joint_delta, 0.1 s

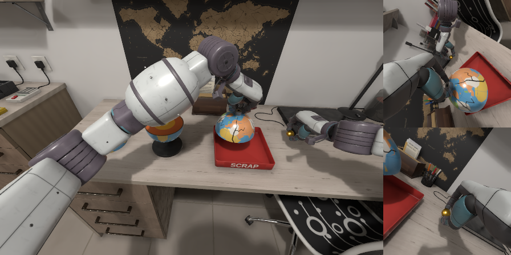R joints 73 94 -59 121 15 -39 85, 681 -536 82, 40 -9 -91, 89 -19 41, 12, tips 22 35 153, 24 78 154, 9 56 78. L joints 105 5 -61 94 65 -74 -32, 715 -285 207, 42 -8 -90, 19 98 0, 8, tips 22 -37 153, 24 -76 154, 9 -55 79. Torso joints 317. Base. Camera 253 -16 528, 76 -14 -63, -18 -98 0

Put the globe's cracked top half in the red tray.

R500501500501499500501488t501510498i501492498m500500500 L480488484489486521484492t501485496i502514495m500500500 B500500500
